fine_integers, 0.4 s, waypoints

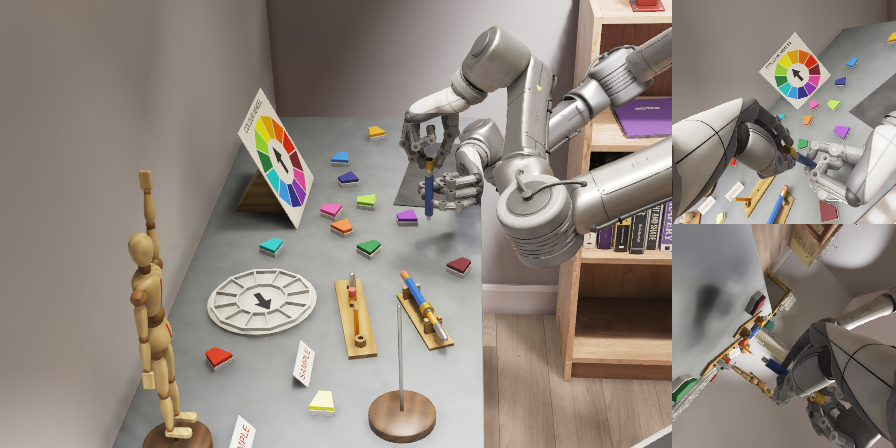R 641 9 118, 73 68 5, -68 73 -3, 1, tips 18 39 122, 19 66 124, 7 48 72, -11 45 63. L 636 8 199, 3 7 -100, -99 10 -3, 11, tips 16 -36 134, 26 -65 135, 6 -62 135, -11 -46 60. Base. Camera 400 1544 1025, 22 -82 -52, -97 -23 -5
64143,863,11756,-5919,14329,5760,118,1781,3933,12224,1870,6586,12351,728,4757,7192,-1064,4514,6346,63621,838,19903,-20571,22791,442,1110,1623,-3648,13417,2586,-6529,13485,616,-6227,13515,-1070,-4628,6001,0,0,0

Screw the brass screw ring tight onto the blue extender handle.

64122,849,11786,-5920,14325,5760,0,1801,4323,12064,1937,6156,12192,730,4756,7201,-1061,4438,6318,63516,768,19716,-20601,22819,419,0,1426,-4710,13061,2486,-6031,13381,614,-5680,13266,-1066,-4546,6068,3,-2,-2
